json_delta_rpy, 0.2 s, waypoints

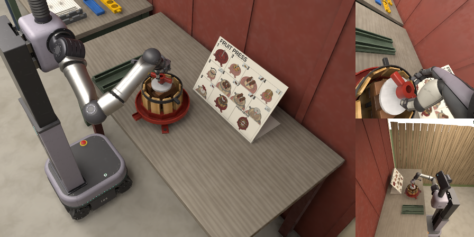R 374 -351 229, 0 1 -100, 87 49 0, 46, tips 12 10 104, 20 68 106, 5 69 105, -8 34 55. Base. Camera -226 -1277 1245, 38 52 -77, 80 -59 0

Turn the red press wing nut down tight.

{"arm": {"position": {"x": 34.3, "y": 8.8, "z": 17.9}, "rotation": {"roll": -0.4, "pitch": 0.3, "yaw": 0.0}, "thumb": {"thumb_x": -0.3, "thumb_y": -0.6, "thumb_z": 0.0}, "index": {"index_x": -0.1, "index_y": -0.2, "index_z": 0.0}, "middle": {"middle_x": 0.0, "middle_y": 1.0, "middle_z": -0.1}, "ring": {"ring_x": 0.0, "ring_y": 0.0, "ring_z": 0.1}}, "base": {"forward": 0.0, "left": 0.9, "turn_left": 0.0}}
